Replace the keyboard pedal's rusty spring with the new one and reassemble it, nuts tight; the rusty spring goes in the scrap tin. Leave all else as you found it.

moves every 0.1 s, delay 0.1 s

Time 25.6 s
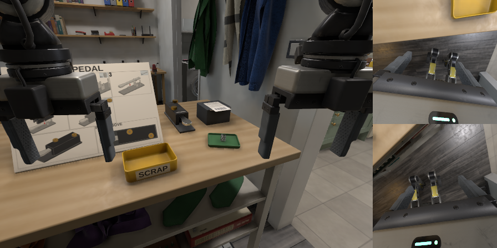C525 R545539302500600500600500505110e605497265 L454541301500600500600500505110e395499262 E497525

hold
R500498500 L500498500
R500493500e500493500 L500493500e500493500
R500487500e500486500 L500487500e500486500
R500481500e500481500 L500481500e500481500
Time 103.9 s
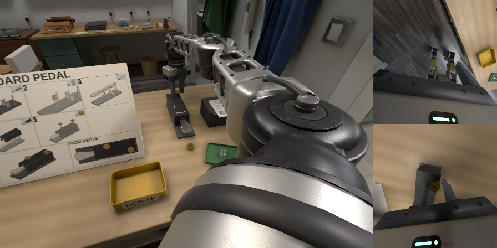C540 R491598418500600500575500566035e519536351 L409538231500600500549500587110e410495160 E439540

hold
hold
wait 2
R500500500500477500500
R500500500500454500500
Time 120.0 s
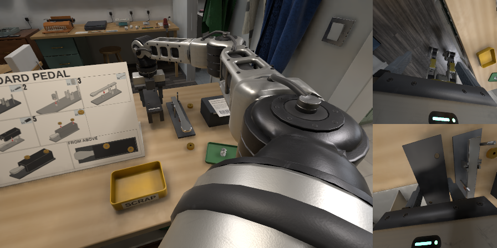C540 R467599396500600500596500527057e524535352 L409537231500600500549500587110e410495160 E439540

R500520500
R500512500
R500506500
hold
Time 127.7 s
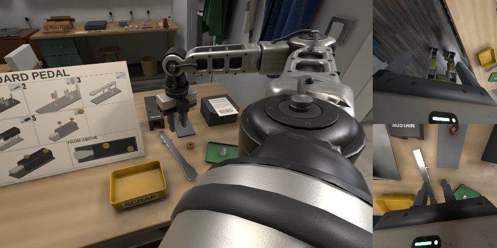C540 R494594359500600500586500552033e564532341 L409537231500600500549500587110e410495160 E439540

R502501547
R502501543
R502500536
R501500526
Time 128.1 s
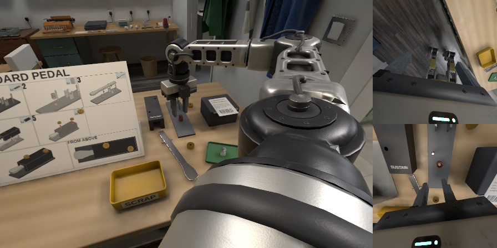C540 R495595379500600499586500552033e558533344 L409537231500600500549500587110e410495160 E439540

R500500515
hold
R500500501
hold
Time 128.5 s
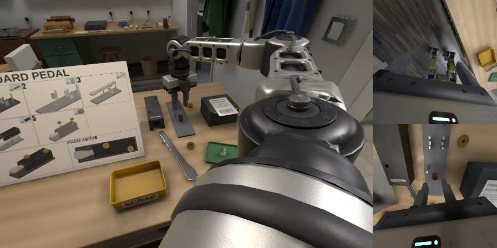C540 R496594386500600500586500552033e555533346 L409537231500600500549500587110e410495160 E439540

hold
hold
R500510500
R500520500
R500525500
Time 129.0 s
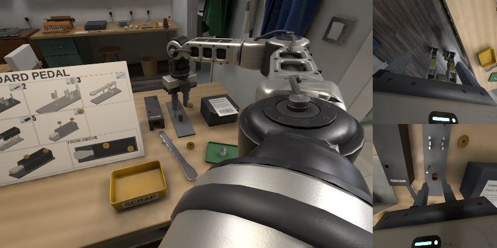C540 R496596386500600500586500552033e555533346 L409537231500600500549500587110e410495160 E439540

R500524500
R500521500
R500517500
R500509500
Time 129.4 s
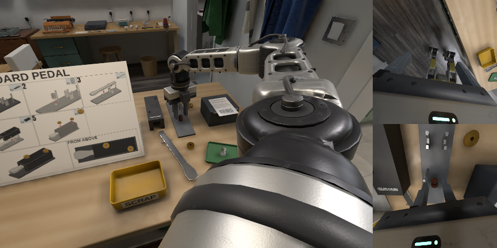C540 R496606386500600500586500552033e553535346 L409537231500600500549500587110e410495160 E439540

R500503500
hold
R500500500500500500476
hold
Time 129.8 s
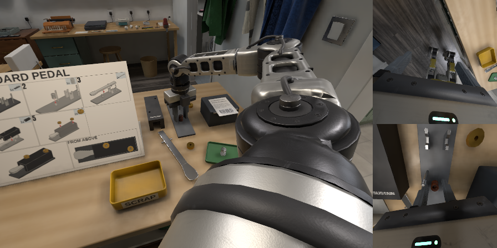C540 R496608386500600500586500552033e553535347 L409537231500600500549500587110e410495160 E439540

hold
hold
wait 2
R500488500
R499476497500501500500
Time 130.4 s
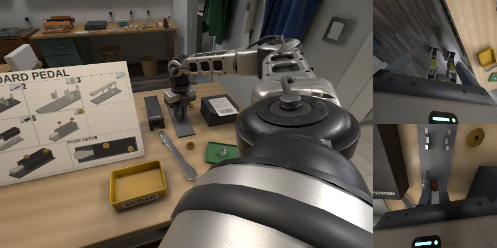C540 R496607386500600500586500552016e553535346 L409537231500600500549500587110e410495160 E439540

R494471484500503500500
R489475471500506500500
R486485460500508500500
R484495453499509500500
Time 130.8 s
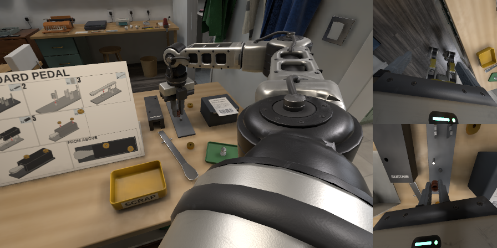C540 R492597378500600501589500546016e556533345 L409537231500600500549500587110e410495160 E439540

R483500450499510500500
R482500450499510500500
R482500450499510500500
R482500450499510500500
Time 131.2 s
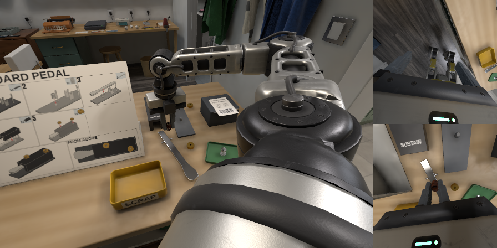C540 R485596357500600500594500533016e556533345 L409537231500600500549500587110e410495160 E439540

R482501450500510500500e483501507 Le500500500
R482500451500511500500
R482499451500511500500
R483501450499510500500
